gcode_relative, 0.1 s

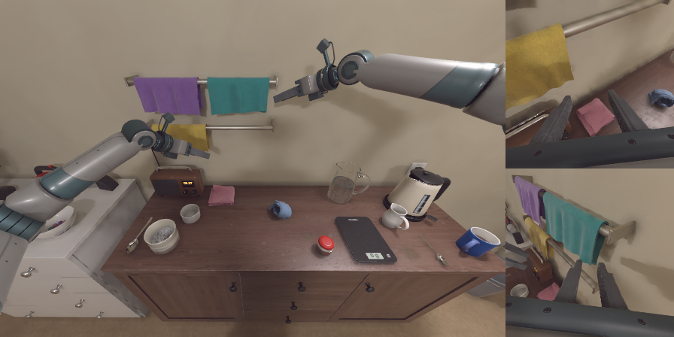R 819 -104 653, 66 62 -43, 68 -73 0, 30. L 773 229 435, 67 -39 -64, -46 -89 6, 70. Base. Head 0 35. Camera 145 0 802, 82 0 -58, 0 -100 0

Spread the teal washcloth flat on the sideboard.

T2 G91 G1 X-0.3 Y3.4 Z18.1 A-0.2 B-1.5 C-1.6 S70.1
